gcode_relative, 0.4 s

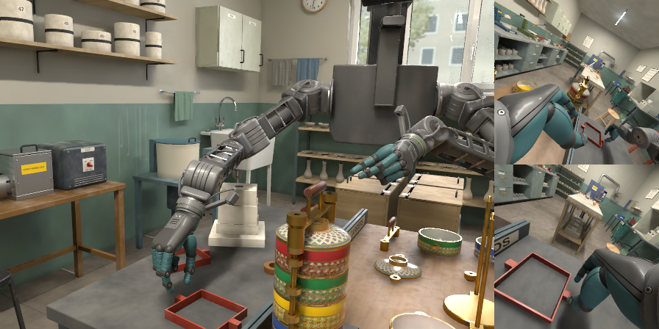R 764 -429 50, 7 9 -99, 92 -39 3, 18, tips 15 24 125, 16 70 125, 6 44 74, -10 40 66. L 586 -84 267, 21 -87 -44, -97 -23 0, 23, tips 15 -20 124, 15 -73 126, 6 -44 74, -10 -40 66. Base. Camera 1446 -141 424, -96 -22 -18, -23 97 3

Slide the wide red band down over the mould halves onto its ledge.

T1 G91 G1 X0.0 Y0.0 Z0.0 A0.0 B0.0 C0.0 S17.7
T2 G91 G1 X-0.8 Y-9.8 Z0.0 A-6.3 B-1.8 C15.0 S23.3
